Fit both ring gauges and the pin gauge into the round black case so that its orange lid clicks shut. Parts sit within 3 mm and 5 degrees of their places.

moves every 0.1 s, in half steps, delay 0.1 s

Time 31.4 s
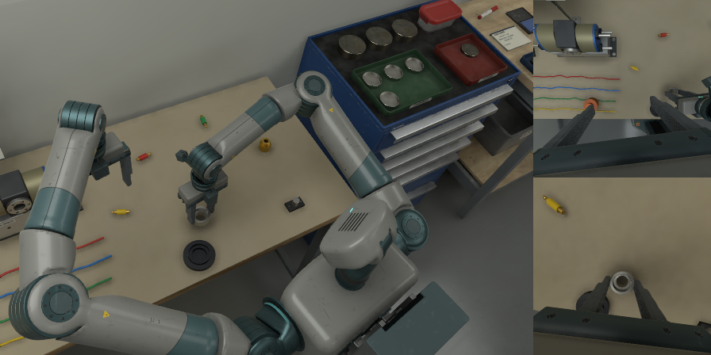C555 R501819425500600500578500563056e566741478 L442761400500600500578500563128e444710316

R505426419
R506450390e452456443
R508478374e439470436
R508500377e438480435
R509516404
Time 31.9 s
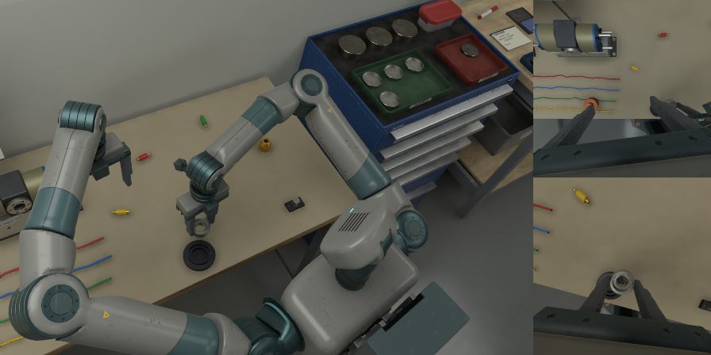C555 R501811406500600501578500563056e558732468 L442761399500600500578500563128e444710316

R507526436
R506526466
R504520484
R503512494
hold
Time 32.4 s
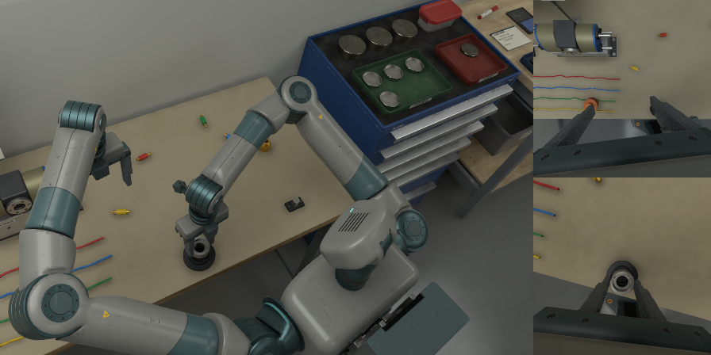C555 R502815397500600500578500563056e553734464 L442761400500600500578500563128e444710316

R503502500
hold
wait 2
R503498500
R504502499501500501500
R504508499
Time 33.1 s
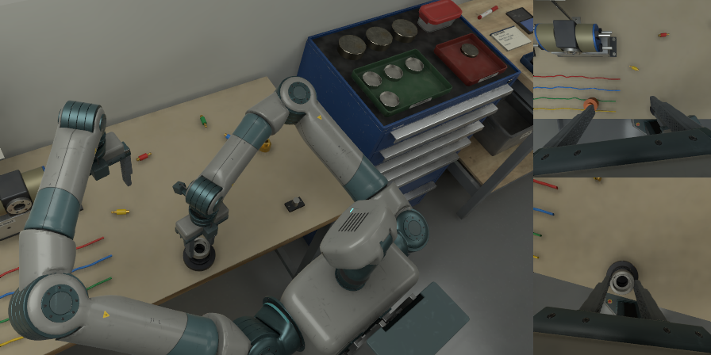C555 R502816397500600500578500563056e553734464 L442761400500600500578500563128e444710316

R504514499
R504518499
R504520499
R503522500
R503522500
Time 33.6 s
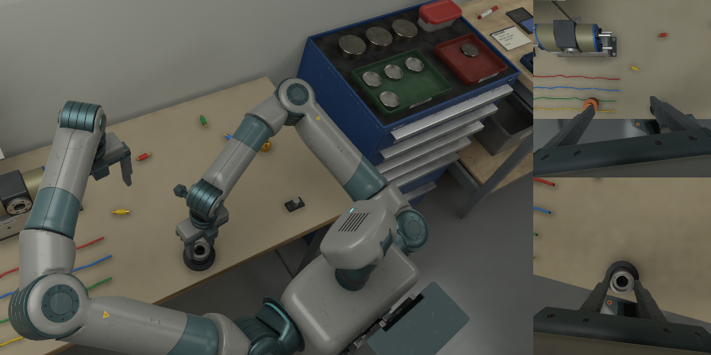C555 R502820397500600500578500563056e552736464 L442761400500600500578500563128e444710316

R503518500
R503514500
hold
hold
R500510503
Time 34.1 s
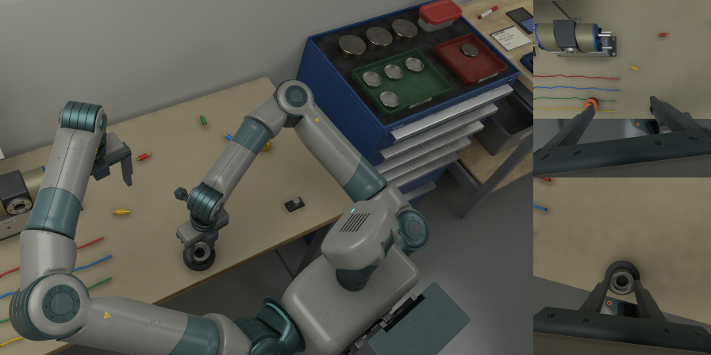C555 R502822397500600500578500563056e552738464 L442761399500600500578500563128e444710316

L501498501
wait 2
R500490503
R500472503
R500464503
R503460500
